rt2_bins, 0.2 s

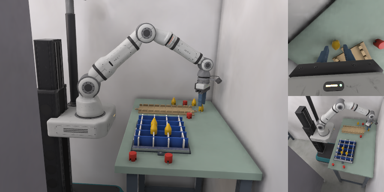R 678 118 48, 0 0 -100, -49 -87 0, 44. Camera 423 -1237 458, -6 96 -27, 100 6 2

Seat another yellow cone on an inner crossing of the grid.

0 128 128 117 128 127 127 154
